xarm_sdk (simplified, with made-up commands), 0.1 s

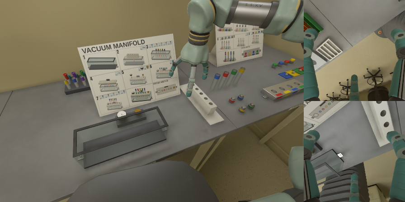R 492 -249 175, -1 0 -100, -78 -62 1, 137, tips 0 -79 147, 65 37 148, -65 38 148. L 330 431 321, 0 0 -100, 0 -100 0, 142, tips 0 82 147, 71 -41 147, -71 -41 147. Base. Head -12 45. Camera 103 -16 497, 68 -15 -71, -22 -98 0
right.set_servo_cartesian([491.9, -249.4, 174.6, 179.6, 0.2, -51.7])
right.set_gripper_position(820)
right.move_thumb(0.0, -79.2, 147.0)
right.move_index(65.4, 37.5, 147.9)
right.move_middle(-65.0, 37.6, 148.1)
left.set_servo_cartesian([330.2, 431.2, 320.5, 179.8, -0.1, 0.0])
left.set_gripper_position(850)
left.move_thumb(0.0, 82.0, 146.6)
left.move_index(71.1, -41.0, 146.5)
left.move_middle(-71.1, -41.0, 146.5)
base.move(0.0, 0.0, 0.0)
head.move(-12.4, 45.4)

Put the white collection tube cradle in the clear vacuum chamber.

right.set_servo_cartesian([504.6, -281.6, 130.8, 180.2, 0.2, -22.5])
right.set_gripper_position(849)
right.move_thumb(0.0, -80.3, 146.2)
right.move_index(69.4, 39.6, 146.4)
right.move_middle(-68.9, 40.1, 146.7)
left.set_servo_cartesian([330.5, 430.7, 320.6, 180.1, 0.0, 0.0])
